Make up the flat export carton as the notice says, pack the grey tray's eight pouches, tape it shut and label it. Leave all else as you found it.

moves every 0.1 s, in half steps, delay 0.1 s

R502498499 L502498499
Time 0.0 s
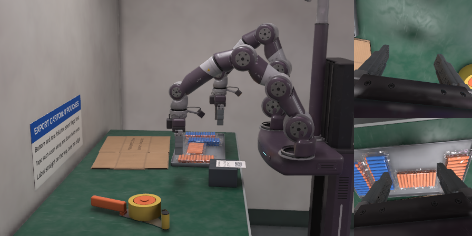C514 R553628755501600500501500400094e600524736 L504632663500600500501500400094e563541649

R502494499 L502494499
R502486499e500486500 L502486499e500488500
R502472499e498472501 L502472499e500472500
R502460499e498460501 L502458499e498460501
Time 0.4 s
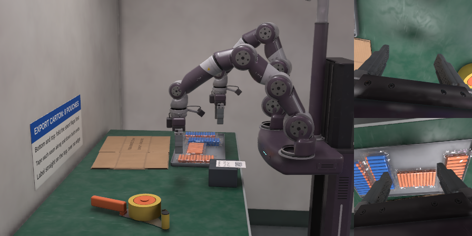C514 R553626755501600500501500400094e601523736 L504630663500600500501500400094e563540649

R502450499e504456498 L502450499e502456499
R502446499e506456498 L502446499e502454499
R502448499e504456498 L502448499e502456499
R502452499e502456499 L502454499e500458500
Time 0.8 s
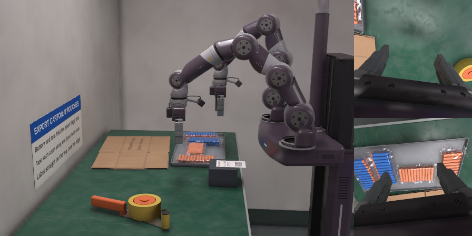C514 R553617756501600500501500400094e601514736 L504621663500600500501500400094e563531649

R502458499e498458501 L502460499e498458501
R502460499e498458501 L502458499e498458501
R502458499e500458500 L502456499e500458500
R502456499e500458500 L502456499e502458499
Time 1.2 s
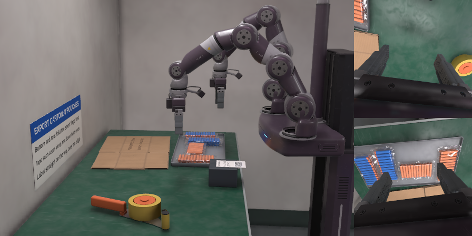C514 R553607756501600500501500400094e601505736 L504611663500600500501500400094e563522649

R502456499e500458500 L504458498e500458500
R502456499e500458500 L502456499e500458500
R502456499e500458500 L502456499e500458500
R502458499e498458501 L502458499e500460500
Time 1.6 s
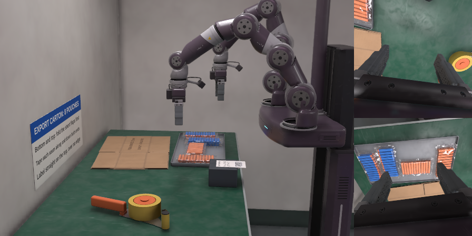C514 R553598756501600500501500400094e601496736 L504602663500600500501500400094e563513649

R502458499e498458501 L502458499e500460500
R502462499e496458502 L502462499e498460501
R504472498e491462504 L502472499e494464501
L502486499
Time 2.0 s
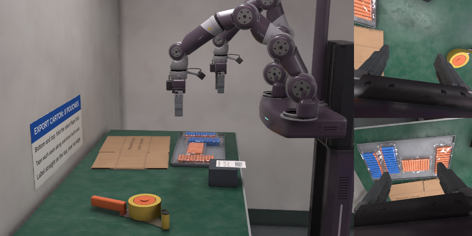C514 R553590756501600500501500400094e601488736 L504594663500600500501500400094e563504649

hold
hold
hold
hold
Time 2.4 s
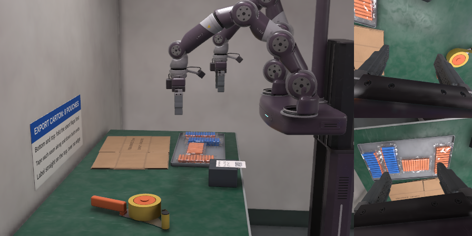C514 R553589756501600500501500400094e600485736 L503593663500600500501500400094e562502649

hold
B502495501
B507485503
R501498502 B514473505
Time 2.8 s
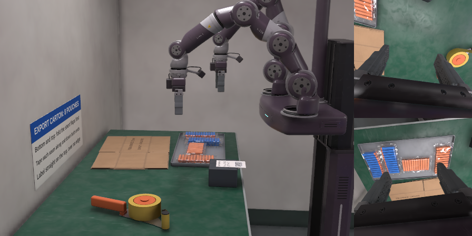C514 R553589756501600500501500400094e600485737 L503593664500600501501501400094e562502649

B519462507
B524452508
L498500505 B527445509
B529442510
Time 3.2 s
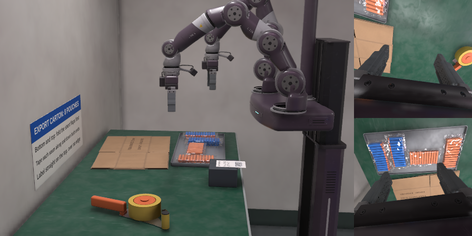C514 R543589772501600500503500400094e592485751 L495593678500600501503501400094e556502663

B528443510
B527445510
B525450509
B521458508
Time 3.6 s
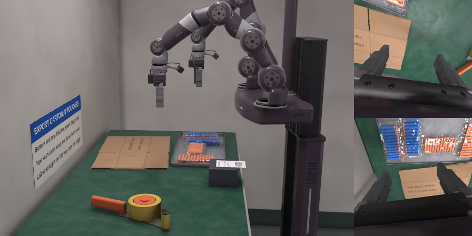C514 R528589793501600499506499400094e578485773 L483593698500600500506500400094e544502684

B515469505
R504496492 B509481503
hold
hold
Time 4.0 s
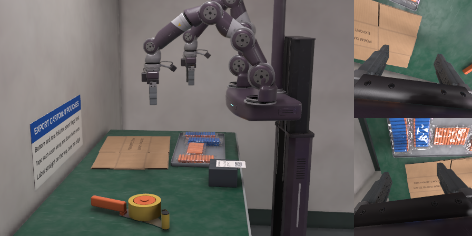C514 R520589803501600499507499400094e570485786 L477593708500600500507500400094e538502697

hold
hold
hold
hold
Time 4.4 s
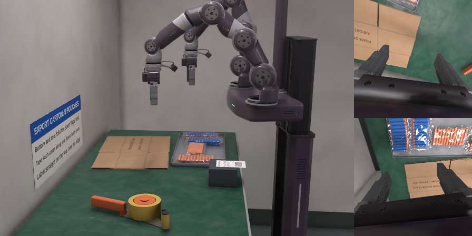C514 R521589802501600500507500400094e569485786 L478593707500600501507501400094e537502697

hold
hold
R467498527510506509500 L493512511508504504491
R430498559519510519500 L482528526515508507481
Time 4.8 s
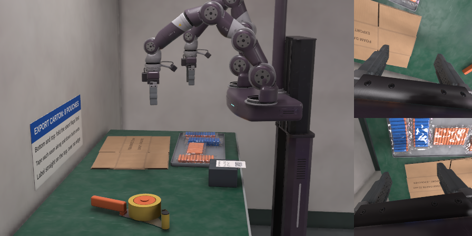C514 R520589803500600500507500400094e569485786 L477593708499600501507501400094e537502697

R408498575525512523500 L471538532520510508500
R406498576526512525500 L468538530520510510489
R406494570523512528500 L471536527519510510500
R406490563519510529500 L473534525517508513489
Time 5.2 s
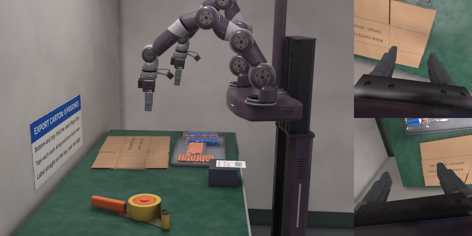C514 R501589818486598517497517401094e561487790 L471601714494599514500514401064e533506697

R403486560518508532500 L469534522516506515500
R399486557518506532500 L466534518516506515489
R395488550515504535500 L465536515514504516500
R392488543509502537500 L463536509512502517488
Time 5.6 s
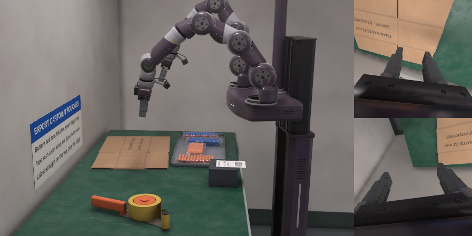C514 R481587830467590529487526404094e551491794 L464609719486596525493525403042e528512696

R392486536505500538500 L465538504509502518500
R390486531503498537500 L468538499507500519489
R389490523499494539500 L468538492505498520500
R391490516494490538500 L470538487502498518490
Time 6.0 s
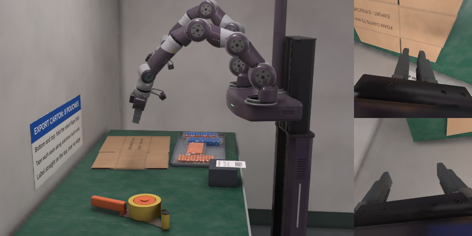C514 R458586838446578531481524405094e542498798 L457617719475592531489529405019e524518696

R413494506492490531500 L478530487500498513500
R438498499491490522500 L485520488499498509500
R455502493491490516500 L490512489498498507500
R461502491490490514500 L492512490498498507500
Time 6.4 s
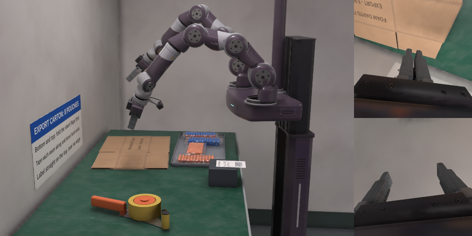C514 R441586839430568523483515403094e532503803 L452623717467589530488528405008e522523695

R456504490488490515500 L492516490498498507492
R440518475479482518500 L488524483497498510500
R428540458468472518500 L484534474493496511500
R442564444458468507500 L484540467491494510500
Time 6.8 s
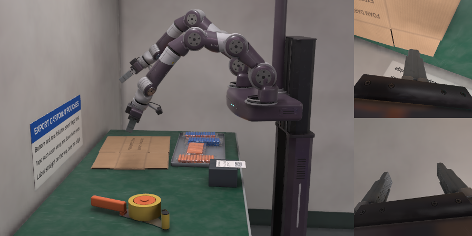C514 R430590835422562507492502400094e526509807 L449627714461588528488525404000e521527694

R469580437456466495500 L488540466491494510500
R504592439457468481500 L494538464490494508500
R530598447460472472500 L497536463487494507500
R551598458466478463500 L501536461487494507500
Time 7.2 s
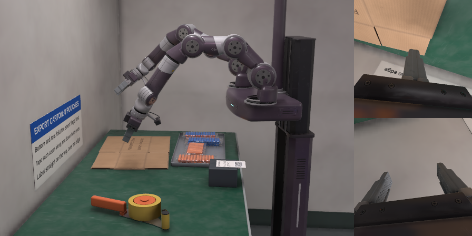C514 R425607823429564471512471405094e517526814 L447636707456587520491517402000e519533693

R563598467473482459500 L501536461487494505500
R570592477479486454500 L507538459486494503500
R577588485483490453500 L509538459485494501500
R582584492487492452500 L512536457487492500500
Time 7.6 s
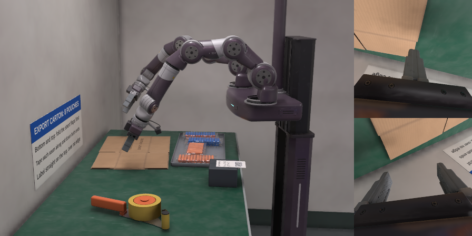C514 R437627817455574451511450414094e513541819 L447644700453588509494508400000e518539692

R583578496489494451500 L514534461487494500500
R557550499494496466500 L511522473491496499500
L507508489496498499500
R504498499 L505500496
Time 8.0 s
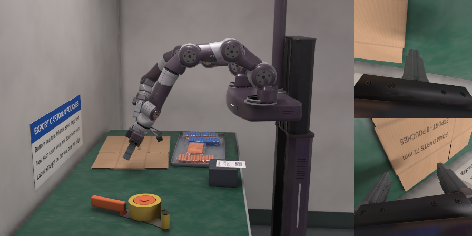C514 R451641817478580444499443418094e512552822 L448650693453588501498500400000e516543691

R503496497
hold
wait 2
R501496497
R502494495 L505496496
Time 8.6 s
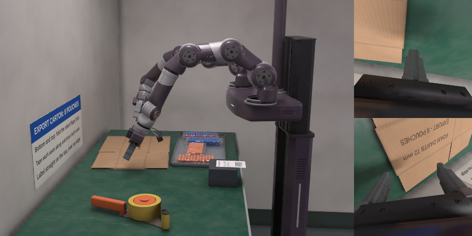C514 R451641816478580444499443418094e512553822 L448650693453588501498500400000e516542691

hold
hold
L504500499
hold
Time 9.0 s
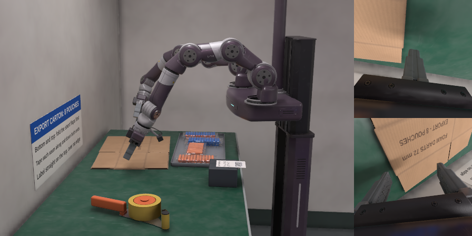C514 R451640816478580444499443418094e512552822 L449650693453588501498500400000e516542691

R503510497 L507510502
R508534493 L513532506
R512554492 L516548509
R512558492 L515548507
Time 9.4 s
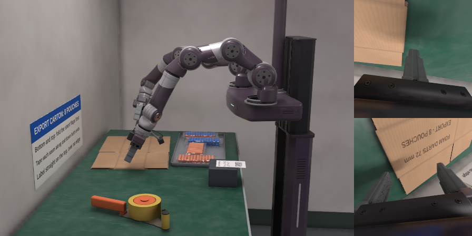C514 R452645815478580444499443418094e511554822 L450655694453588501498500400000e517545691

R508550493 L512540504
R506536494 L507528502
R503522497 L504520501
R504518499 L502516499
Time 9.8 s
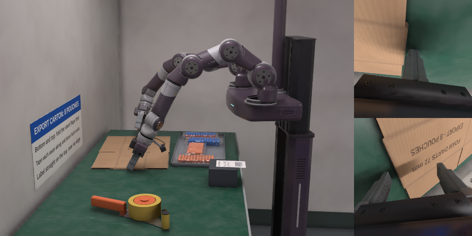C514 R453655814479580444499443418094e511562822 L451662695453588501498500400000e518554692

R502512499 L504512499
hold
hold
R502500482 L504508501
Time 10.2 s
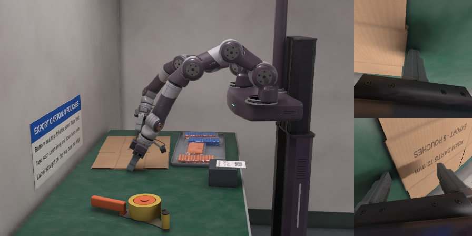C514 R453657815478580444499443418093e511565822 L452663695452588501498500400000e518556692

R504498469 L508504504
R504498463 L508502504
R502498463 L507502502
R496496465 L500502489
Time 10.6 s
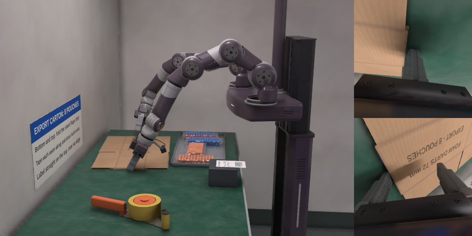C514 R453657810478581445499444417094e510562820 L452663695452588500498499400000e519555693

R490496465 L494502477
R486498460 L487502469
R483498459 L483502466
R485496459 L483502466
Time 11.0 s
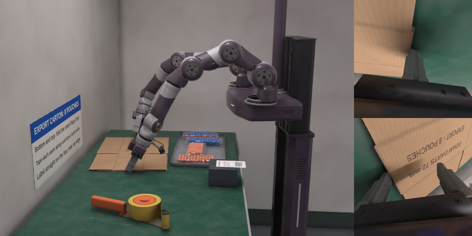C514 R451657804478581446499444417094e508560816 L450663691453588501498500400000e518555690

R486496460 L482504468
R491490469 L488508479
R498484477 L495512491
R501478480 L497512497
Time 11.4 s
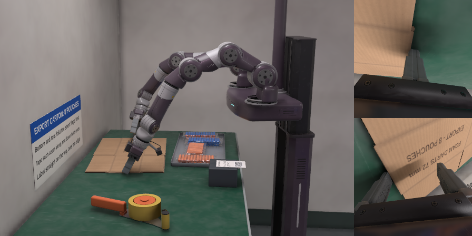C514 R448656799478581446499444417094e506560812 L448663686453588501498500400000e516556686

R500476477
R500476470
R500474464
R503472461
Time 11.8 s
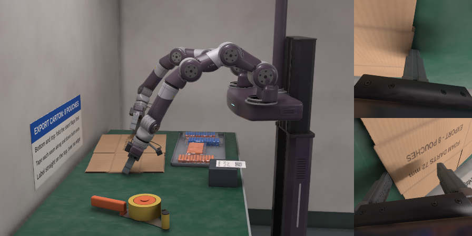C514 R448651798477582448499446416094e506555811 L448663686453588500499500400000e516557686

R504470463
R504468463
R503464461
R502458457
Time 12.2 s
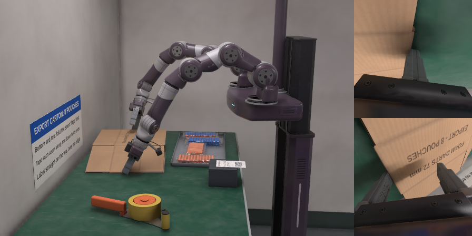C514 R448643796477583449499447415094e507547809 L448663686453588500499500400000e516557686

R503454454 L498512501503500501500
R500450453 L497512499513500500500
R498440458 L499510496525500499500
R498438452 L498508494532500499500
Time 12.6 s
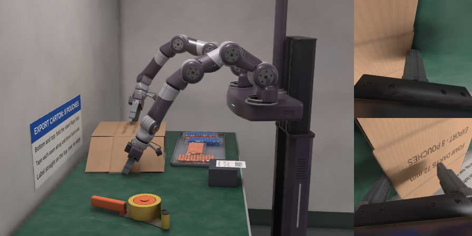C514 R448633788478581446499445417094e508539805 L448663686453588506499506400000e517558685

R497438444 L499506492534500499500e519534464
R499446432 L499504492534500501500
R500454423 L499502490534500501500
R500464417 L499502490536498500500
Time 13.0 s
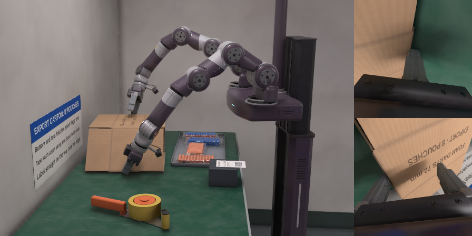C514 R448622777478581445499444417094e510529799 L448663685453584528498531405000e522564678

R499474415 L499502490536498500500
R500486417 L499502492534500501500
R501498421 L500502494530500500500
R502504434 L501502496517498500500
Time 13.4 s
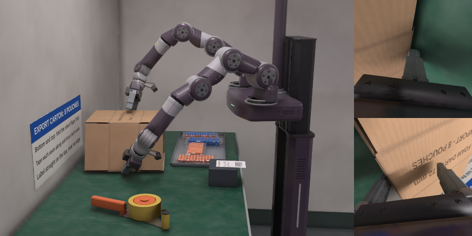C514 R448618761478581445499444417094e511524790 L447662684454574549498555416000e523572670

R499508445 L501502496
R501508461
R501506474
R502504487498500501500
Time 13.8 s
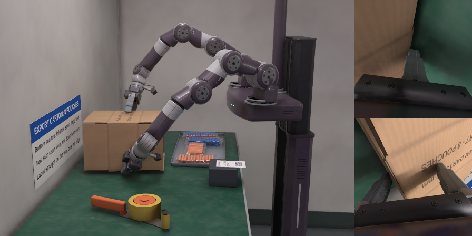C514 R448619751478581445499444417094e510525783 L447662684454571553499559420000e523575668

hold
hold
hold
Le493496498
Le481484494
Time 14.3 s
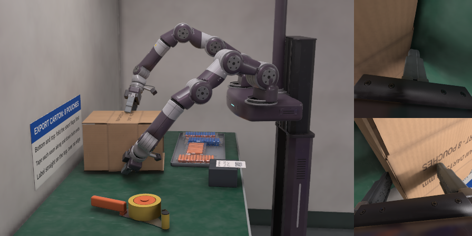C514 R448619750478581445499443418094e510525782 L447662684454571553499559419000e523575668

Le474476492
Le471476491
Le473478490
Le474480492
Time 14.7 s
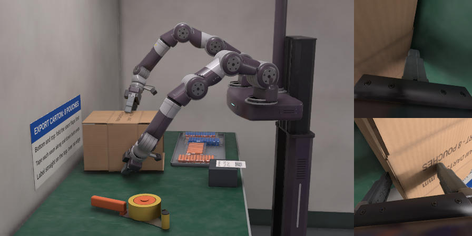C514 R448619750478581445499443418094e510525782 L447662684454571553499559419000e519570667

Le476482492
Le478486493
Le483488495
Le483492495
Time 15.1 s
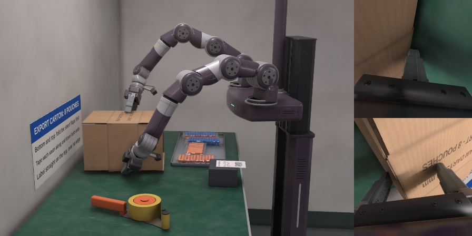C514 R448619750478580445499443418094e510525782 L447662684454571553499559419000e514566665

R499506496 L500490481
R492512494 L499466445
R485518493498498501500 L503448420493498498500
R483520493 L515454423481494488500
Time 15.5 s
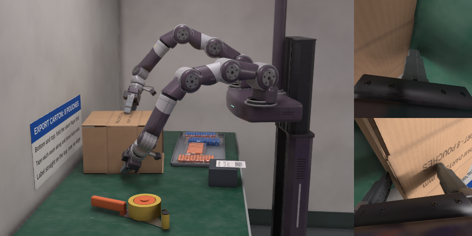C514 R447620749479580444499443418094e510526782 L447658676453572552500558419000e513562662

R485522495 L522472443465492480500
R486524497 L525488463453490476500
L530498477446490479500
L532500478441490483500
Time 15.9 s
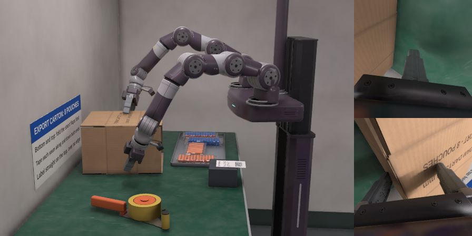C514 R446620749480580443500442418094e508529782 L453653666461587529511535407000e514549661

L534498477438494492500
L531492480440500504500
L534490482445506511500
Re494514496 L534490482454512519500e494478532
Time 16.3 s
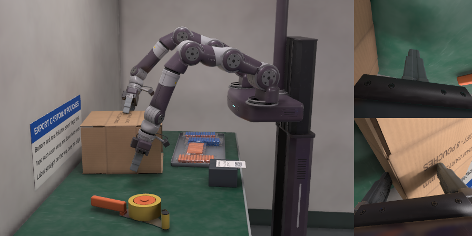C514 R445620749480580443500442419094e508529782 L460651661462592490515495401000e513539672

L531492487464518524500
L524492496473524533500
L525490499483528542500
L526486512497534546500
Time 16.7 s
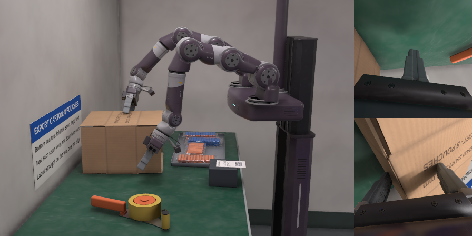C514 R445620749480579443500441419094e508530782 L466649659442578475505473404000e513536676

L526486531512536547500
L524486549524536544500
L525486563534534541500
L523488577538530535500
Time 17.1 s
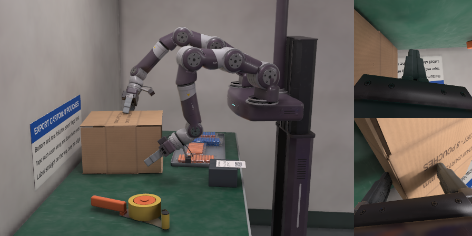C514 R445620749480579443500441419094e508530782 L472645666417556498489481402000e514544666

L521488588538528529500
L513492591528520520500
L502498584514510510500
L490502578
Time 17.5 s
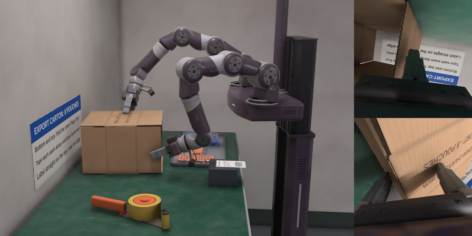C514 R445620749480579443500442419094e508530783 L476643683410538523475499403000e514554663

L476502575
L463500568
L449500559
L436502546
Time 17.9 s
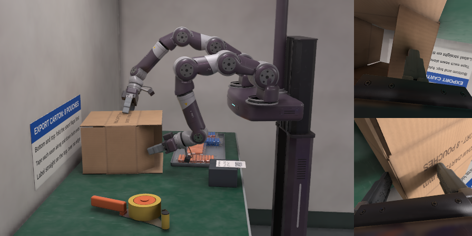C514 R445620749480579443500441419094e508530783 L471643697410538523475500403000e510555681

L426506531
L416508513
R503522497 L416510496500502500500
L436506487
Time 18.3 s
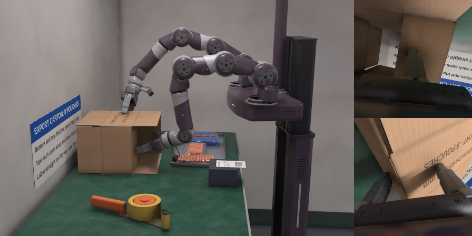C514 R444620749478579443498441419094e508530782 L457645702410537524474500403000e509554688

L466502487
L513498495495502504510
L563490503486504509508
Re496512495 L596482508481506513500e499504509
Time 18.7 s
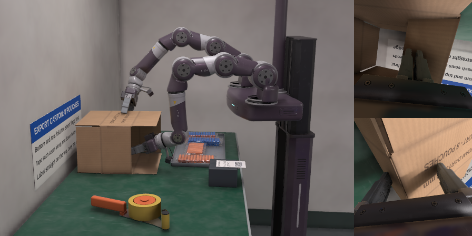C514 R444620749478579443498441419094e508530782 L454645701410536525472497404010e509555686

L608480512478508516506
L609480514477512519513
L609476514476514521500
L594466509464518530511
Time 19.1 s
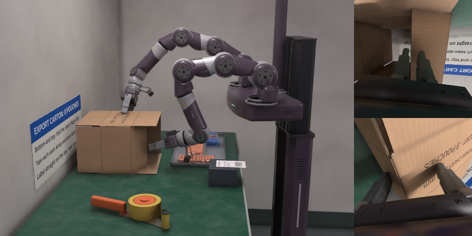C514 R443620749478579443498441419094e508530782 L477640704408530526467479408019e509557688

L572452504447524542500
L546442498435532551510
L527438497430534555500
L517438494429534557510
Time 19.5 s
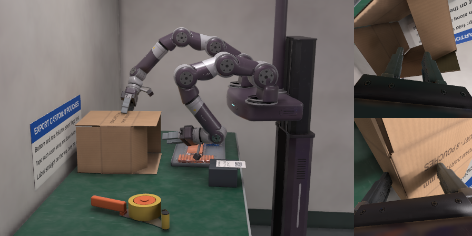C514 R443620749478579442498441419094e508530782 L490630705407515534464437431040e511563683

L513440495429536557500
L513440495429536557510
L516440497429536557500
L514454497444528545500
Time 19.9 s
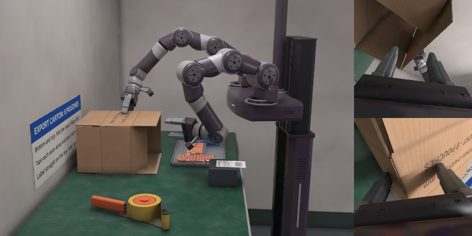C514 R443620749478579443498441419094e508530783 L493618704415502552486403480060e515557666

L508478497470516523500
hold
hold
hold
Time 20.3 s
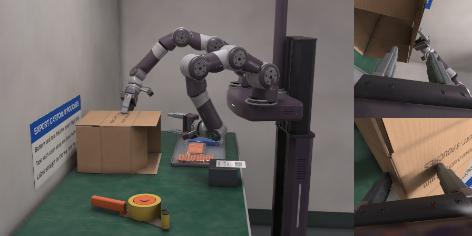C514 R443620749478579443498441419094e508530783 L494614704420500560500400500060e519550658

hold
hold
L498500501
L496500501
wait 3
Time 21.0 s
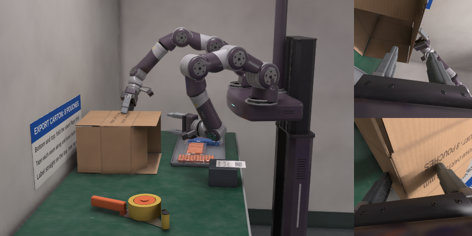C514 R443620749478579443498441419094e508530782 L494614704420500560500400500060e518550659

L475498513500500500494
L450498526500502500485
L437500533498504501500
L439500532
